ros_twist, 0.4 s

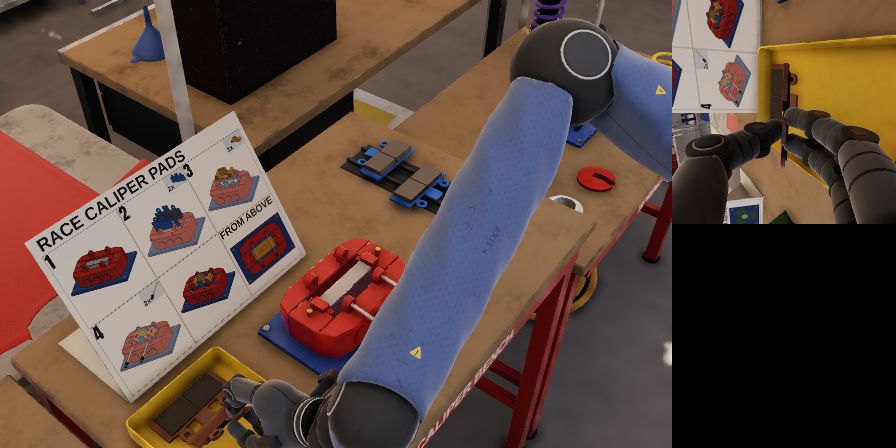R 735 372 103, 76 5 -65, -65 -5 -76, 0, tips 0 -11 176, 15 9 178, -15 10 177. Base. Camera 220 689 1000, 52 -52 -68, -72 -69 -2

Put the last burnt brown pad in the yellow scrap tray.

twist: {linear: {x: 0.000, y: 0.000, z: -0.013}, angular: {x: 0.00, y: 0.00, z: 0.00}}
gripper: {position: 0.000}
thumb: {thumb_x: 0.000, thumb_y: 0.000, thumb_z: 0.000}
index: {index_x: 0.000, index_y: 0.000, index_z: 0.000}
middle: {middle_x: 0.000, middle_y: 0.000, middle_z: 0.000}
cmd_vel: {linear: {x: 0.000, y: 0.000}, angular: {z: 0.000}}
